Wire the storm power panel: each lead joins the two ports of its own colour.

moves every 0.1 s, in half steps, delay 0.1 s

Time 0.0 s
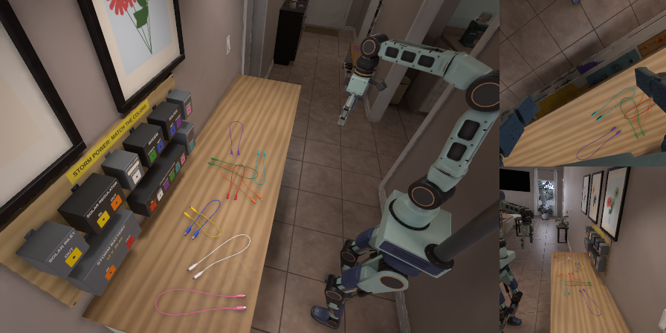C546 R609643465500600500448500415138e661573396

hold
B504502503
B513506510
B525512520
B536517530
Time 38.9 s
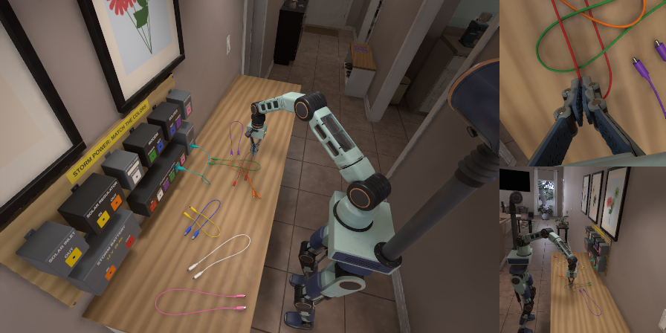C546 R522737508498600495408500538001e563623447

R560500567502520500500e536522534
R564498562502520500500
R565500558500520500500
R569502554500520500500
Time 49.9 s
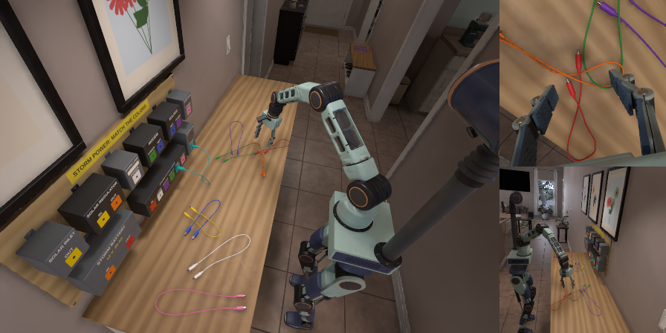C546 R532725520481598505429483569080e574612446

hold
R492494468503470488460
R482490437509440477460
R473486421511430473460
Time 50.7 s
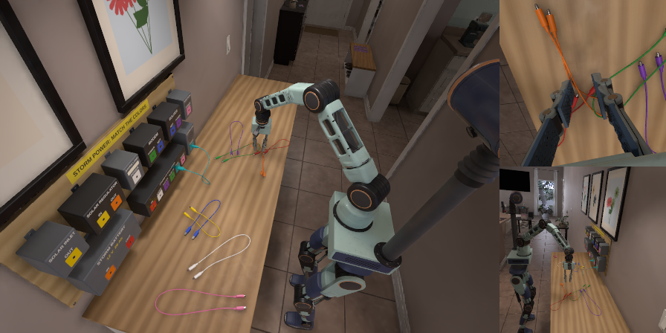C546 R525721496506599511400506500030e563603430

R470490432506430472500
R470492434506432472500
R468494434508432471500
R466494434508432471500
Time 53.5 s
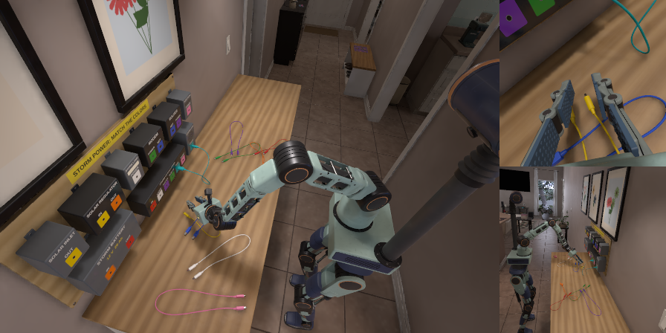C546 R452730411447554565578500563030e535617365

hold
R502500502
hold
hold
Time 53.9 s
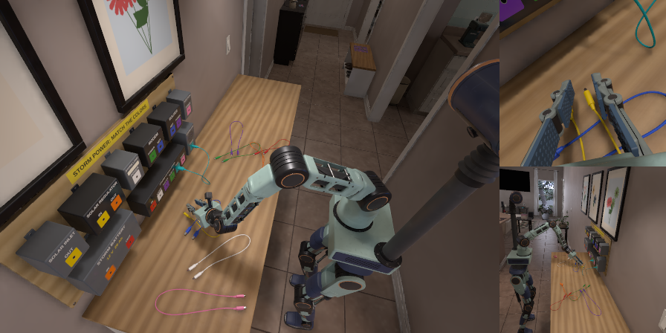C546 R452734411445553565577500564030e533621364

hold
R498502506500486500500
R499508510500470500500
R500520508500474500500
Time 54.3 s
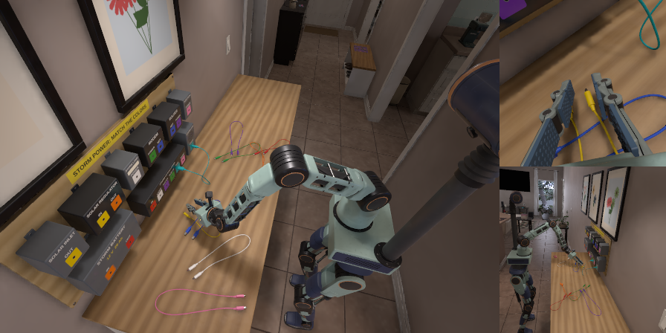C546 R452734412438553559569500572030e533619366

R500532502500484500500
R500540500500492500500
R500540500
R502534500
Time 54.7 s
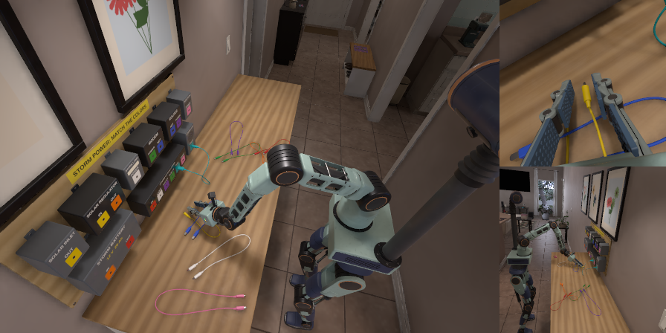C546 R452741413434553554563500577030e531623369

R500522500
R500512502
hold
hold
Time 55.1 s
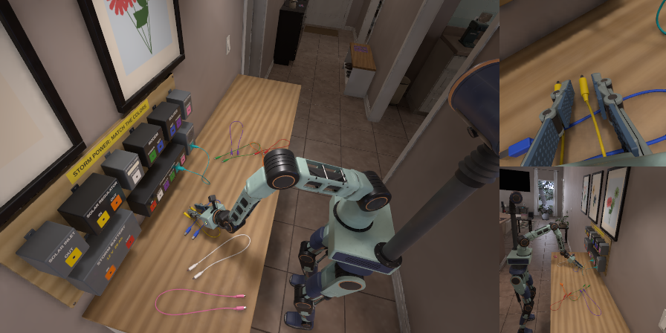C546 R452745413434552554563501577030e529627369

R500504502500500498470
hold
hold
R502504502
hold
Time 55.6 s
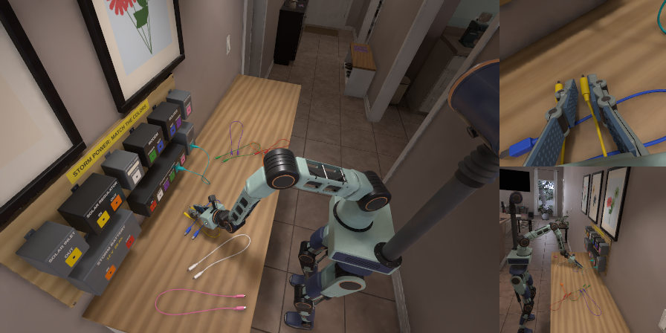C546 R451745413434552553563501578011e529627369

hold
hold
hold
R502486502
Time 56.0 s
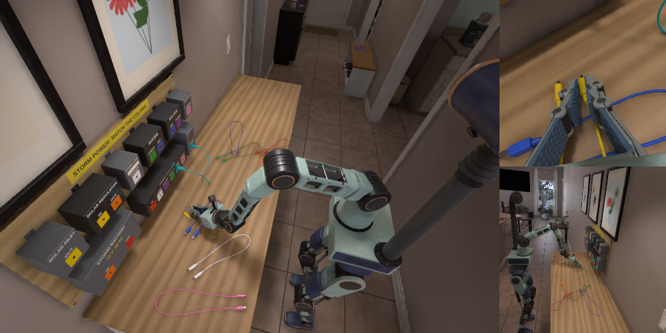C546 R451745413434552554563500578010e529627369

R504456502
R514430491500498500500
R535426476502496502500
R552428461504496506500
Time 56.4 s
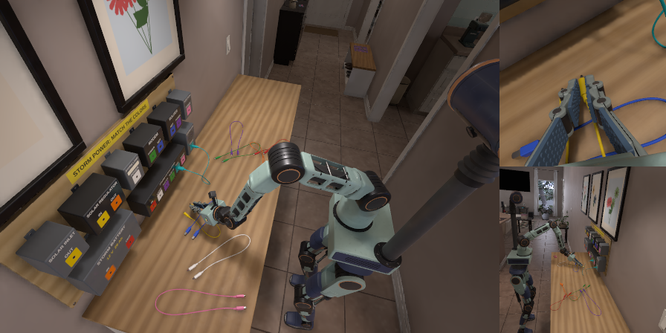C546 R454735411433553553562500578010e535615368

R563426452504496508500
R571424450506494508500
R571424448508494508500
R567426444507494510500
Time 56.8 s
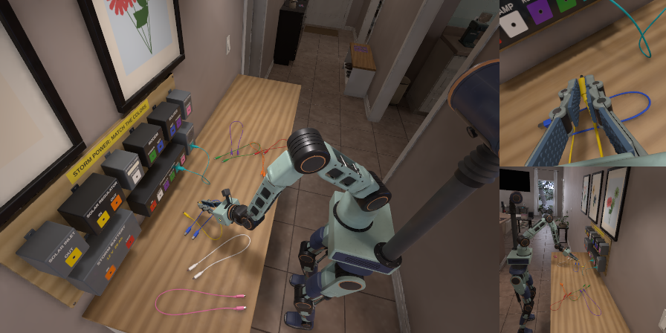C546 R467720402429548551559501581010e544604365

R567424442507494512500
R567422442509494512500
R563422438509494514500
R560420436509494514500
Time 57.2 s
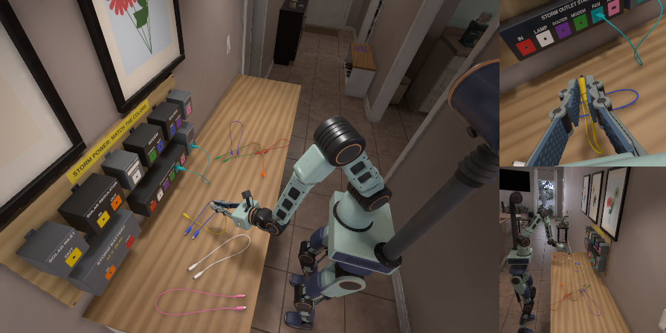C546 R484702388422539549554501584010e563589359

R558420435509494514500
R554420433509494514500
R548420429509494516500
R542420424509494516500
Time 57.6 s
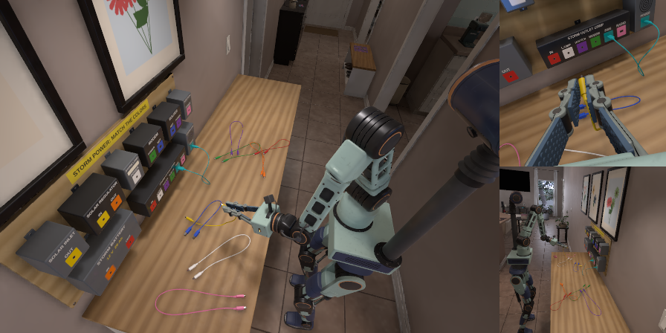C546 R496684374416528547549501587010e579581358

R532422422509494514500
R519422419507494512500
R509422411505494512500
R491430410505492510500
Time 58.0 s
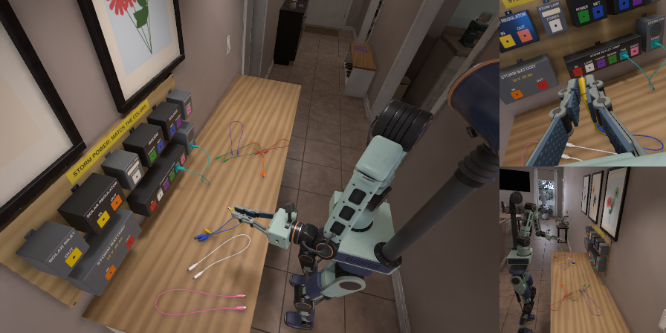C546 R503667357412517544545500589010e589577359

R475436409504492508500
R457446416502492506500
R441458419502490504500
R424470424500490500500
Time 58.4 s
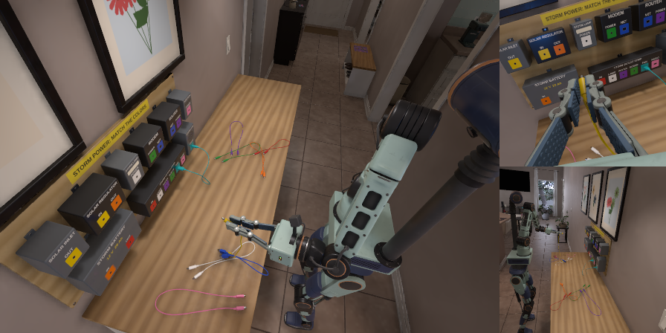C546 R497655340409512541541500591010e590578357

R410480431498490496500
R402490437498490494500
R399500448496490492500
R393506452495490486500
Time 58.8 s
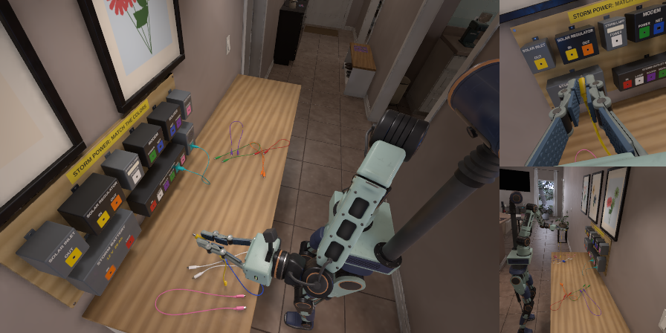C546 R479650324408515536536500593010e582582352

R389510458495490482500
R390516464493490478500
R390520468490490472500
R390520472488490471500
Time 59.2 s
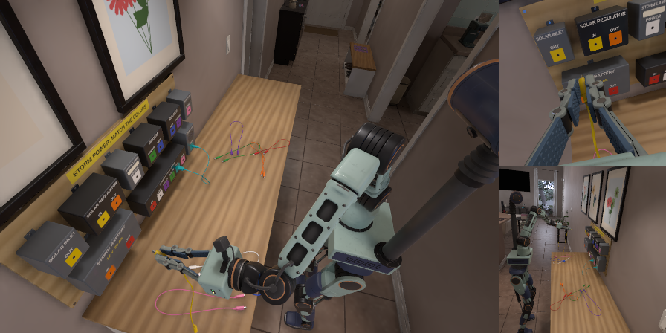C546 R452652314410531529530499595010e567590349

R393520480490492472500
R395516490493494476500
R402512502493494486500
R409506513496496494500
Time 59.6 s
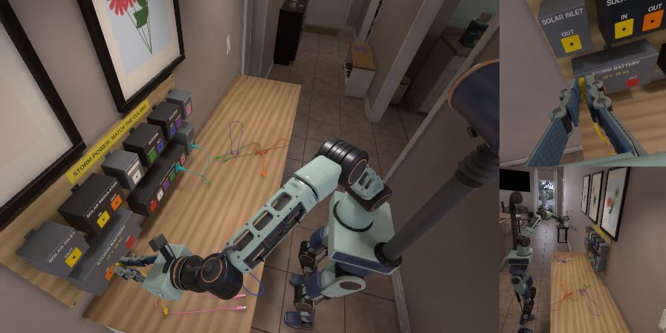C546 R432656309416550524527499596010e555600348

R411502523
R429504520
R465504512
hold
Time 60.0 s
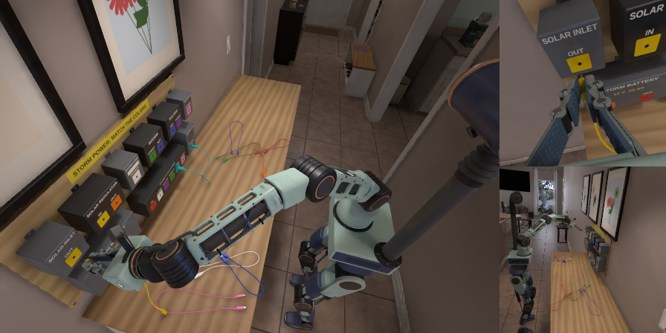C546 R414657313418553521525500597010e543614348

hold
hold
hold
hold
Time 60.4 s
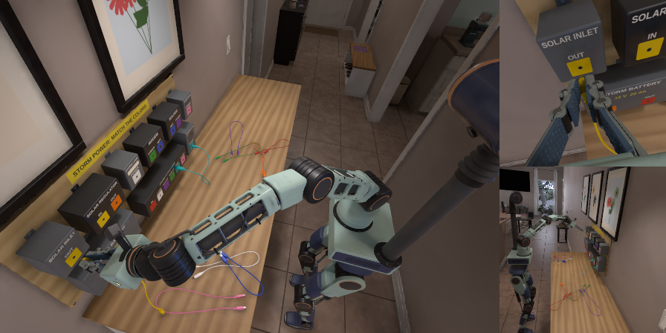C546 R413657313417552521525500597010e542614348

R500500500
R498502498
hold
R500500500
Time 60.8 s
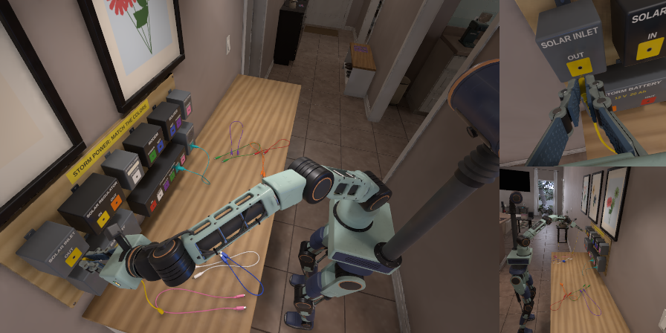C546 R413657313417552521525500597010e542615348

hold
R498500502
R490502505
R482502507
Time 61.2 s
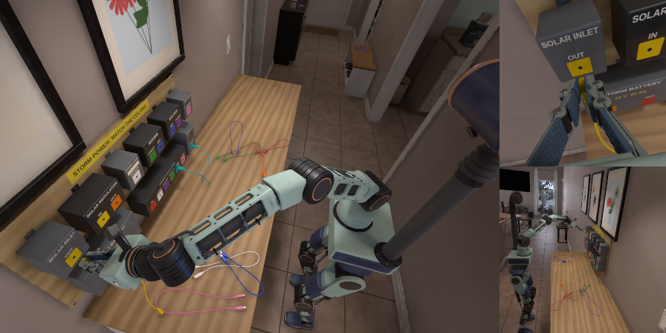C546 R413657313417552521525500597010e542615348

R482502505
R486500503500500502500
R488500503
R488498503
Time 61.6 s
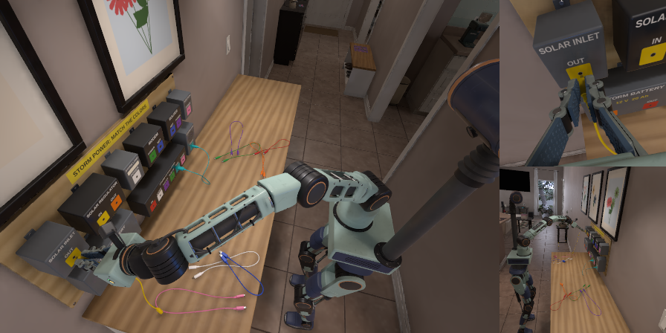C546 R409657314417552521525500597010e539619348

R488498503
R486500505
R482500505
R480500507
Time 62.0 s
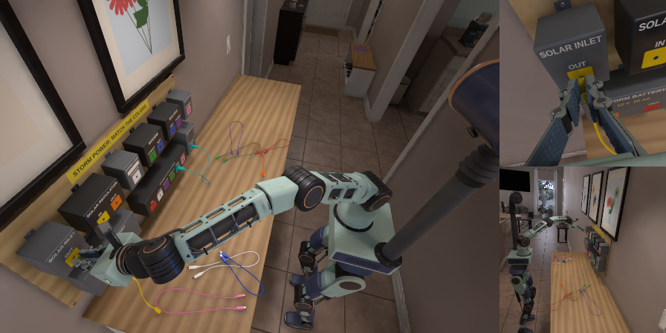C546 R407657314417552521525500597010e538621347

R476500509
R474500509
R474500509
hold
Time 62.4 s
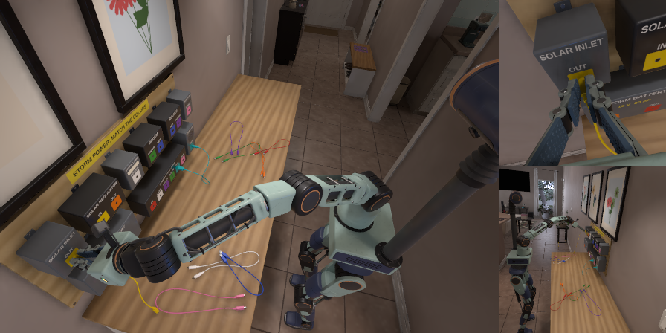C546 R406657315418553521525500597010e537625346

hold
hold
hold
hold
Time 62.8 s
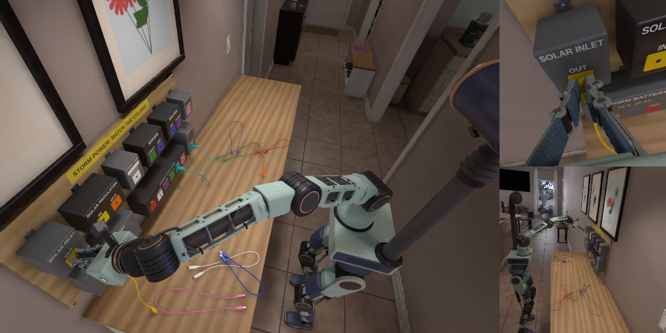C546 R406657315418553521525500597010e537625346

hold
hold
R490500505
R496500502502500504519
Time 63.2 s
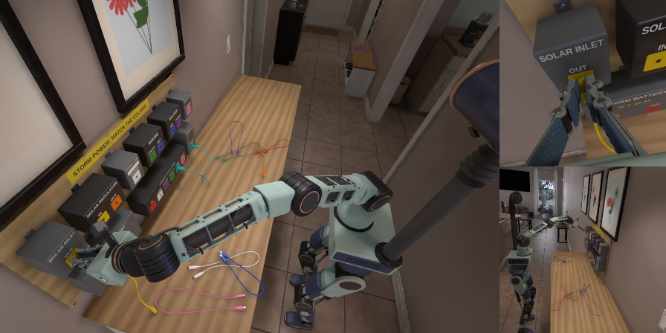C546 R406657315418553521525500597010e537624346

R498500502
R498500502500500502500
hold
hold
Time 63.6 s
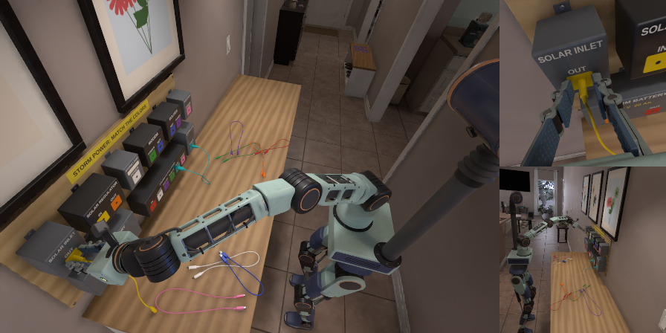C546 R405657315417552521525500597030e537623347

hold
R504498498
R524486493
R549472487500500500536
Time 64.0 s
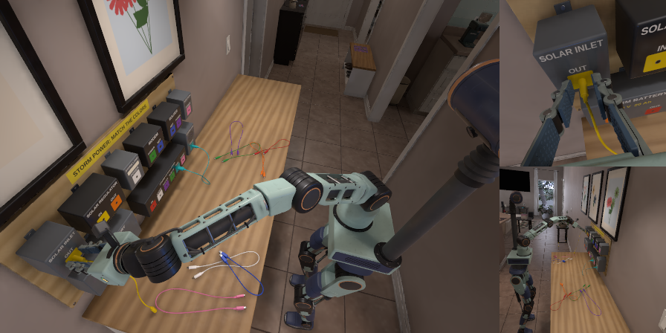C546 R407656314417552521525500597030e539620347

R575470482496504500500
R589484481490510499500
R585512487476526495500
R574538496462540494500
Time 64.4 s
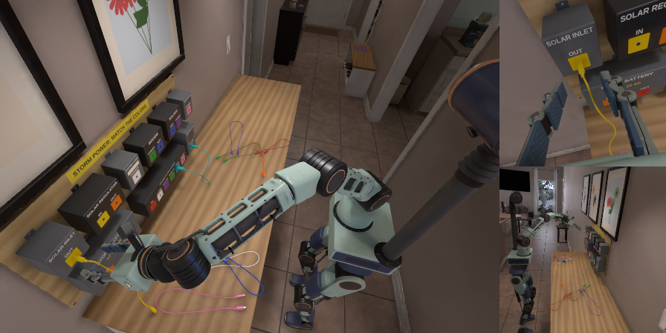C546 R425653311419554524534509594066e550605348

R566558498454548495500
R564564500452552495500e502500494
R560566503452554495500
R554572505450554493500
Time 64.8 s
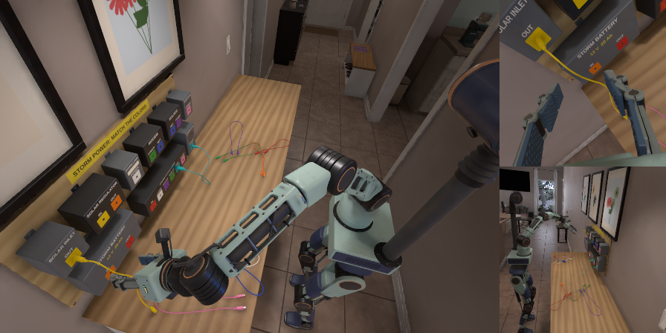C546 R439666311431566530565538566066e552604347

R550576505448552493500
R544574505450552495500
R539578508452552495500
R531582508452552495500
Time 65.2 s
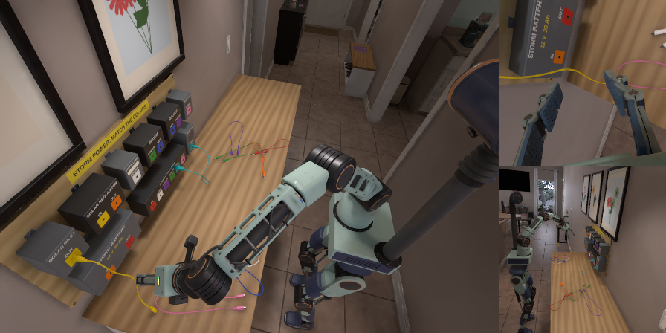C546 R449681312444578527583551524066e551603348

R525582511450552495500
R521584513450552495500
R515584511450550495500
R509586514450552495500
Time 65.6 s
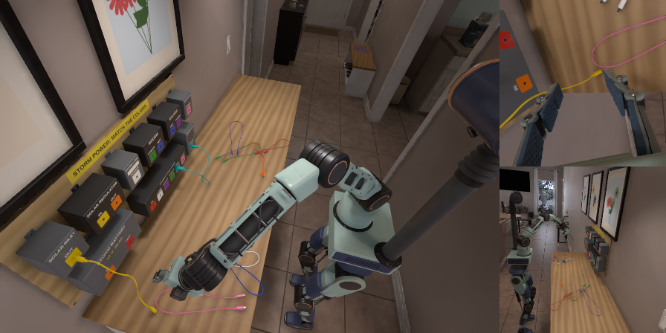C546 R454699314455588515583547470066e549604352

R503582514450550497500
R499584514450550497500
R495586516450552495500
R491584517450550495500
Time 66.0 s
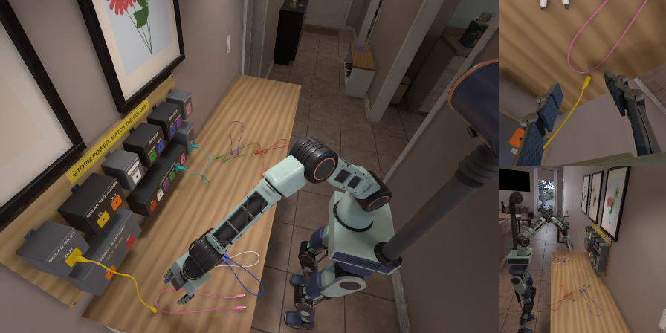C546 R454721317461592495559521422066e543608359

R485582515452548497500
R478572509458542498500
R462552496474526499500
R449530487488512499500
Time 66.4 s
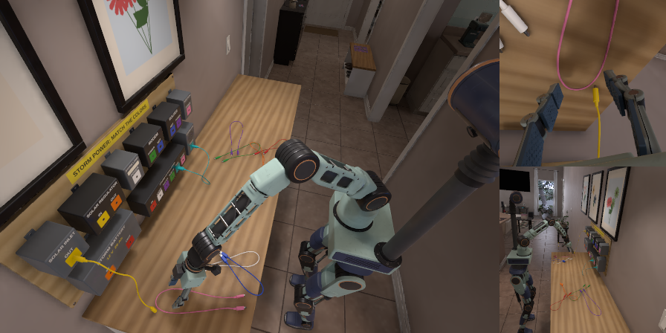C546 R450735320459589481534495406066e537614364

R463514490
hold
hold
hold
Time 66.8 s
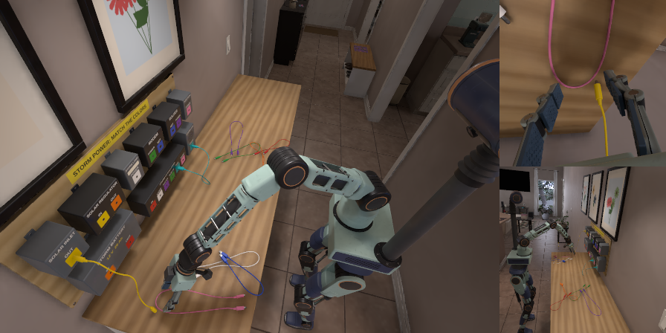C546 R444738318459589479531492405066e532621365

hold
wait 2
R500498498
hold
hold
